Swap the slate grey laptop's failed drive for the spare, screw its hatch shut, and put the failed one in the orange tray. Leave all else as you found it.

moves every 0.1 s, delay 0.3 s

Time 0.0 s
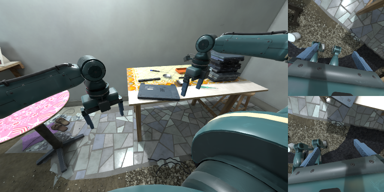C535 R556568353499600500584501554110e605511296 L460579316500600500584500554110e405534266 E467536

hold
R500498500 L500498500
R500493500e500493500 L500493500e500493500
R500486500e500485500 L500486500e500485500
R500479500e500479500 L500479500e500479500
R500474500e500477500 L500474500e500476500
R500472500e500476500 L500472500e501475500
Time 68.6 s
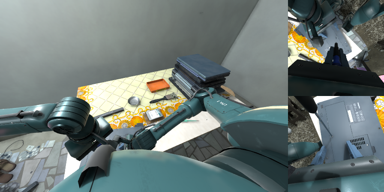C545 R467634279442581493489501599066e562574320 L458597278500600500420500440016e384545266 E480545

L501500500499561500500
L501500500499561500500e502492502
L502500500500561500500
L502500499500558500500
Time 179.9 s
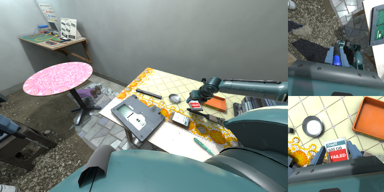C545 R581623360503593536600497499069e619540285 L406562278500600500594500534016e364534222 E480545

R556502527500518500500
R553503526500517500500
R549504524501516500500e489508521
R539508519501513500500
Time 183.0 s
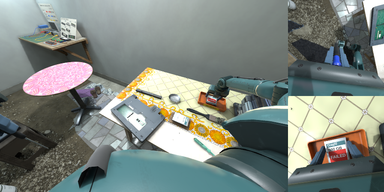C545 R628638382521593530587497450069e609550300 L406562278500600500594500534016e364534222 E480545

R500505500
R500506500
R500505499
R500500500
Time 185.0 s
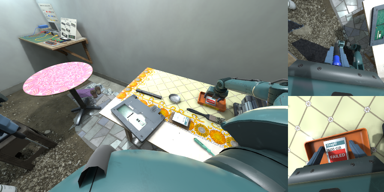C545 R628639382521593530587497450081e608551300 L406562278500600500594500534016e364534222 E480545

R470476485498511504504
R459483479497516505500
R451487475497519506506
R447490473497520507500
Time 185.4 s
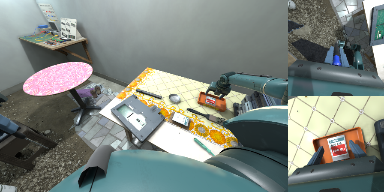C545 R625629380520594529584499446081e613546296 L406562278500600500594500534016e364534222 E480545

R446491472497520507500
R446492472496521507500
R446493472496521507500
R445495473496521508500
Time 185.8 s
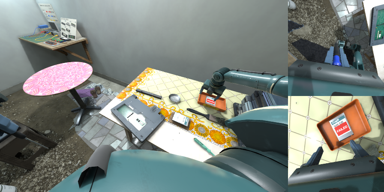C545 R606623370518596520568502427088e616543291 L406562278500600500594500534016e364534222 E480545

R444496472496520508500
R444497472496520508500
R445497473496520507500e493501512
R448498475497520507500
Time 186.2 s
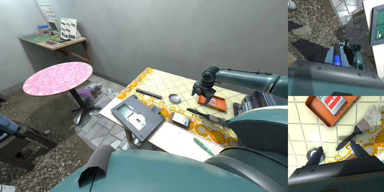C545 R584619358513599511543504410088e615543292 L406562278500600500594500534016e364534222 E480545

R452498477497518507500
R464499481497514505500
R477499488498509503500
R488500495
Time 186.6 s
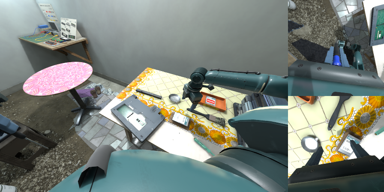C545 R561618347505600503516503401088e612544296 L406562278500600500594500534016e364534222 E480545

R497500499500501501500
R500500500
hold
hold
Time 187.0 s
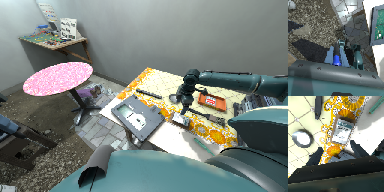C545 R550617341500600500501500400088e610545299 L406562278500600500594500534016e364534222 E480545

B503503493
B508509482
B515516469
B521522457
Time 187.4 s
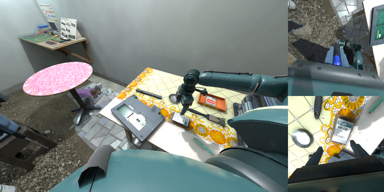C545 R550617341500600500501500400088e610545299 L406562278500600500594500534016e364534222 E480545

B526527446
B530531439
B533533433
B533534432
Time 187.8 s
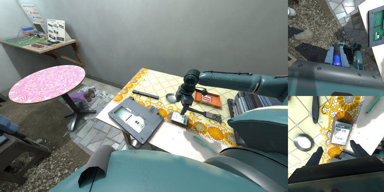C545 R550617341500600500501500400088e610545299 L406562278500600500594500534016e364534222 E480545

B533534431
B532532434
B530529439
B525526448
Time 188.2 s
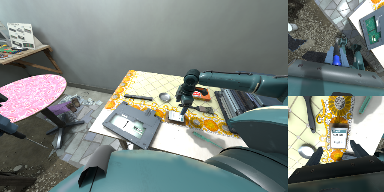C545 R550617341500600500501500400088e611545301 L406562278500600500594500534016e366534218 E480545

B520521458
B515516469
B509509481
hold
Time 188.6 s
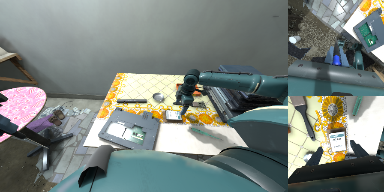C545 R550617341500600500501500400088e611545300 L406562278500600500594500534016e365534220 E480545

hold
hold
hold
hold
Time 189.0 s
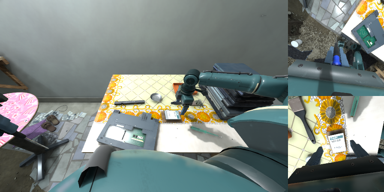C545 R550617341500600500501500400088e610545299 L406562278500600500594500534016e364534222 E480545

hold
R500507500
R500516500
R500524500
R501527500500501500500
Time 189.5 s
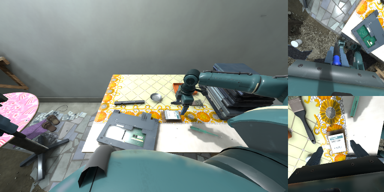C545 R550617341500600500501500400088e610545299 L406562278500600500594500534016e364534222 E480545

R500522500
R500513500
R500506500
hold
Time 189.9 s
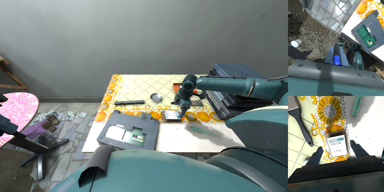C545 R550627341500600500500500400088e609548301 L406562278500600500594500534016e364534222 E480545

R500500500
hold
hold
R501503500500500500496
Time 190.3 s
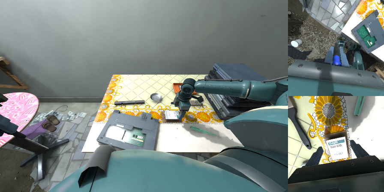C545 R550630341500600500500500400088e608549301 L406562278500600500594500534016e364534222 E480545

R501508499
R501512499500500499500
R501514499500501499495
R501512499
R501509500500500500500
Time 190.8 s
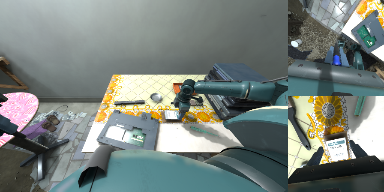C545 R550632341500600500500500400084e608549301 L406562278500600500594500534016e364534222 E480545

R500505500
hold
hold
R500499500500500500494
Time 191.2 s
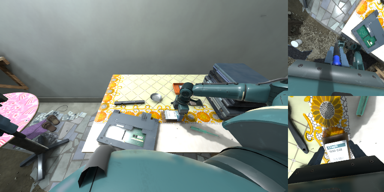C545 R551636341500600500500500400079e607551302 L406562278500600500594500534016e364534222 E480545

hold
R500500500500500500494
hold
R500500500500500500494
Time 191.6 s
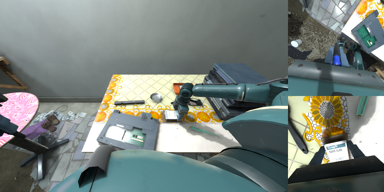C545 R551636341500600500500500400073e607551302 L406562278500600500594500534016e364534222 E480545

hold
hold
hold
hold
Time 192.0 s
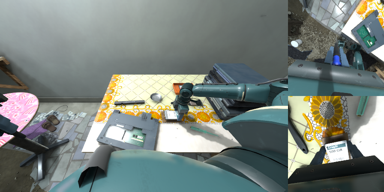C545 R551636341500600500500500400069e607551302 L406562278500600500594500534016e364534222 E480545

hold
R500496500
R499490500
R495483499500497500500
R490480498500492499500
R478482495501482498500
R467488492501474496500
R458494490502467495500e474507525
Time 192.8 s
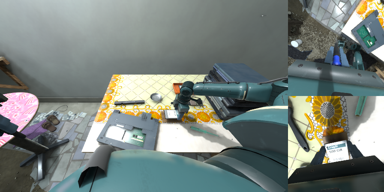C545 R549632340501600500503500400069e607550302 L406562278500600500594500534016e364534222 E480545

R454498489502464495500e468507528
R451499488501462496500
R450499488501461497500
R450499488501461498500
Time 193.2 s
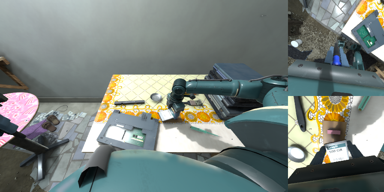C545 R538627338505600503535501406069e601552308 L406562278500600500594500534016e364534222 E480545

R449498487500461499500
R448498487500461500500e460503519
R449499487500461501500
R449499487499461501500
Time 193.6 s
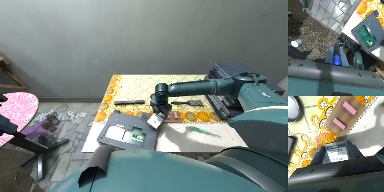C545 R517627332507599509580500440069e586555318 L406562278500600500594500534016e364534222 E480545

R449499486499461500500
R449498487500461500500
R448498486500461500500e454497507
R448498486499460500500e454495505
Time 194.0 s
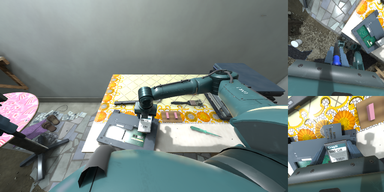C545 R496626327501599511600500493069e569557325 L406562278500600500594500534016e364534222 E480545

R449499486499461500500e456496502
R450499486500461501500
R451498486500461501500
R453500486500463500500
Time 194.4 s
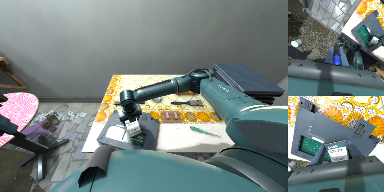C545 R472626321495599509584500554069e545556328 L406562278500600500594500534016e364534222 E480545

R457502487500466500500
R468507490500474500500
R480511494500484501500
R491511497500492501500
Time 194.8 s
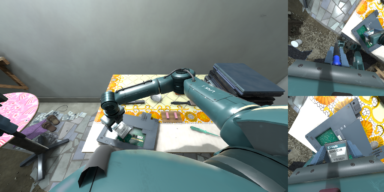C545 R452626315490599505545500589069e528556326 L406562278500600500594500534016e364534222 E480545

R497509499
hold
hold
R500500500
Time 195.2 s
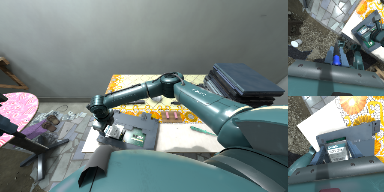C545 R445630313489599503525500597069e523558323 L406562278500600500594500534016e364534222 E480545

hold
R500500500500500499500
hold
hold
hold
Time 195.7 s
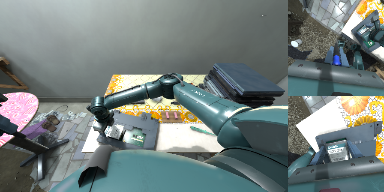C545 R445631313489599503525500597069e523559323 L406562278500600500594500534016e364534222 E480545

R501503500499500500500
R502506501
R502508501
R501508500
R500507500
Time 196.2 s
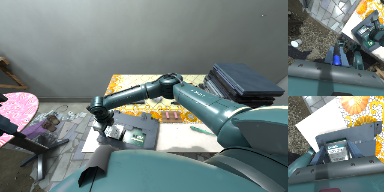C545 R445631313489599503525500597069e523559323 L406562278500600500594500534016e364534222 E480545

R501505500e499499500
R501503500
R502501500500500500509
hold
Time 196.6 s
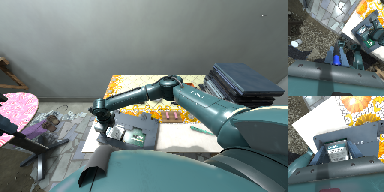C545 R445635313489599502525501597069e523561323 L406562278500600500594500534016e364534222 E480545

R501500500500500500510
R500500500500500500505
R500500500
hold
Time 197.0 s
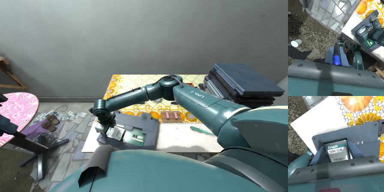C545 R446636313489599502525501597070e523561323 L406562278500600500594500534016e364534222 E480545

hold
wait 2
R501500499499500496500
R503499498498500492494
R503498497498500492500
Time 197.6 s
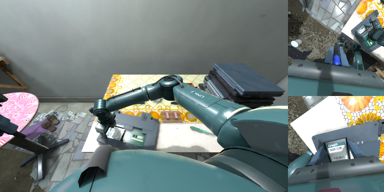C545 R446636313489599502525501597075e523561323 L406562278500600500594500534016e364534222 E480545

R503499498499500494500
R503500499
R503500499
R503500500500500500494
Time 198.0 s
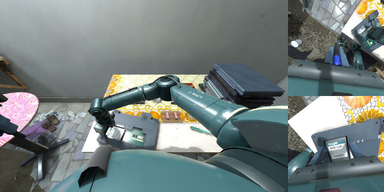C545 R447635312498600500525501597075e520560322 L406562278500600500594500534016e364534222 E480545

R502500500
R502501500500500500494
R501502499
R502505499500500500494
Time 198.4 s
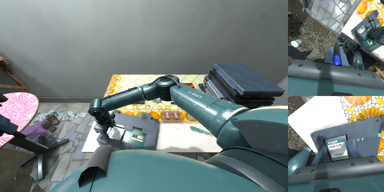C545 R448635312500600500525500597063e520560322 L406562278500600500594500534016e364534222 E480545

R502506499
R502506500500500500494
R502507500
R502507502500501499494
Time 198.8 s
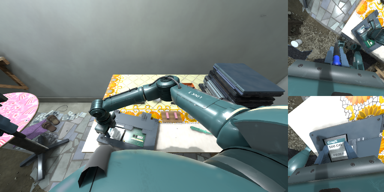C545 R449636312500600500525500597050e520561322 L406562278500600500594500534016e364534222 E480545

hold
R500503499500500500494
hold
R500502500500500500494
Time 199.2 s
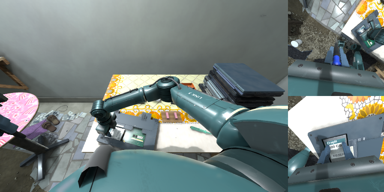C545 R449638312500600500526500597039e520561322 L406562278500600500594500534016e364534222 E480545

hold
hold
R500498500
R501493500
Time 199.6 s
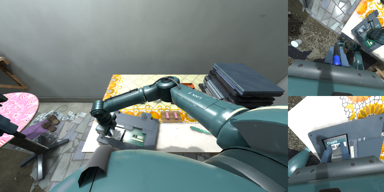C545 R449638312500600500525500597027e521561322 L406562278500600500594500534016e364534222 E480545

R506486504501505500500
R513483508501512501522
R524485514502521501500
R533491519503529501540e535491512
R540495523504535502540
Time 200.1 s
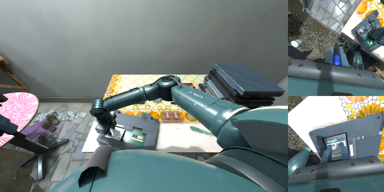C545 R450635312500600500528500596027e522560322 L406562278500600500594500534016e364534222 E480545

R543497524505538502540
R544498524504538502540
R544498524504538502540
R545498525504539502537e542496500
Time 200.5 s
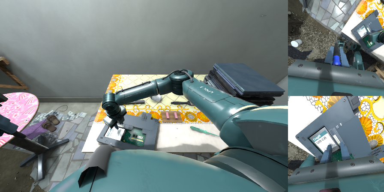C545 R463630319498600505562498579027e536557327 L406562278500600500594500534016e364534222 E480545

R545498524505539502500
R543498523505537502500
R542499522504535502500
R534503518503529502500
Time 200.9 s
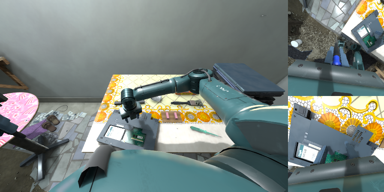C545 R481629329500599511594497533060e554556328 L406562278500600500594500534016e364534222 E480545

R525507513502521501500
R513508507501511500500
R505506503501504500500
R500504500
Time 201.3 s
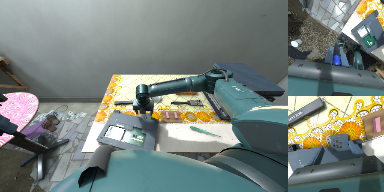C545 R497629338503599516599499485079e569556325 L406562278500600500594500534016e364534222 E480545

R500502500500500500500
hold
hold
hold
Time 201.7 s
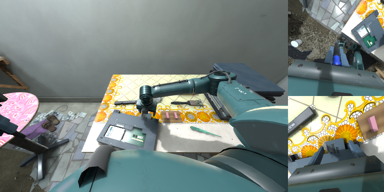C545 R501632340504598517597500475079e571558324 L406562278500600500594500534016e364534222 E480545

R498503500
R497506499500499500500
R496509499
R497509500500499500494
R498508500
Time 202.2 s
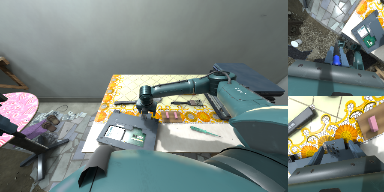C545 R501632340504599517597500475079e570558325 L406562278500600500594500534016e364534222 E480545

R500506500
hold
hold
R500500500500500500494
